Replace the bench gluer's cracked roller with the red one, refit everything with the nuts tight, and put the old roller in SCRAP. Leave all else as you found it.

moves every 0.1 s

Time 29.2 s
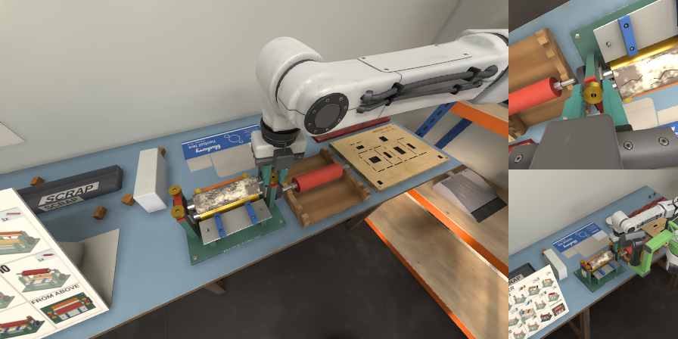C550 R508580311500600500404500472025e594519308 E475550

R500500499500443500500
R500500499500443499510
R500500499500443499509e500503501
R500500499500447500500
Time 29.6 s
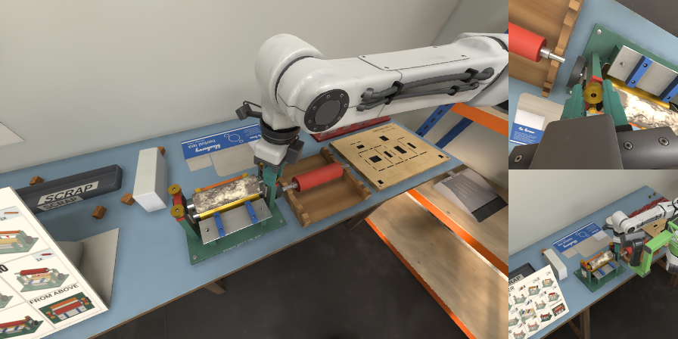C550 R507579311500600500456500410025e594520308 E475550

R500500499500467500500
R500499500500487500500
hold
hold
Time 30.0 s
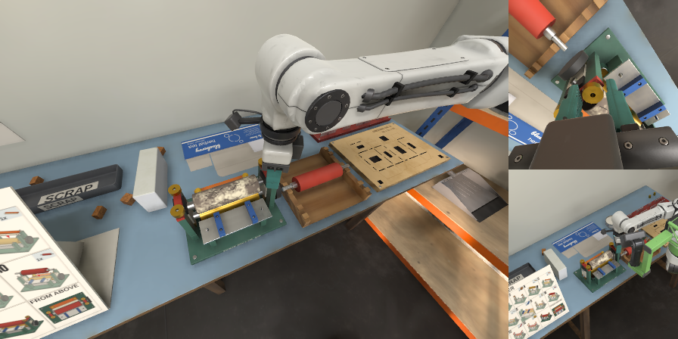C550 R507579311500600500485500401034e594521308 E475550

hold
hold
R500500499500524500500
R500500499500547500500e499495500
R500500500500556500500
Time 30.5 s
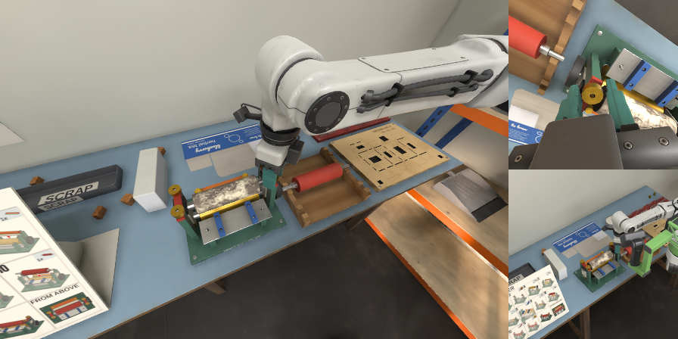C550 R507580311500600500445500417034e594520308 E475550

R500500500500556500500e501492499
R500500500500556500500
R500499500500557500500
R500499500500557500500
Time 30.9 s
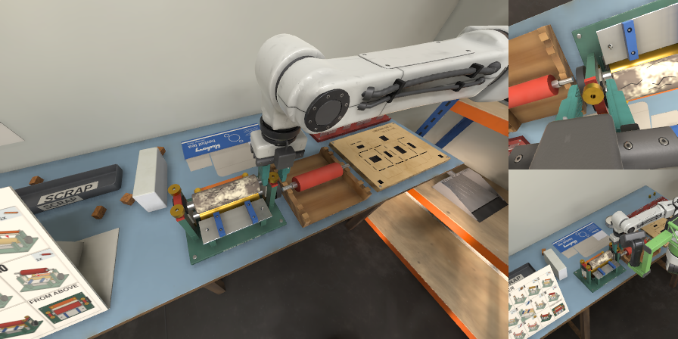C550 R507579311500600500401500485034e593517308 E475550

R500499500500556500500e499493500
R500499500500556500500
R500500500500557500500e501492499
R501501500500557500500
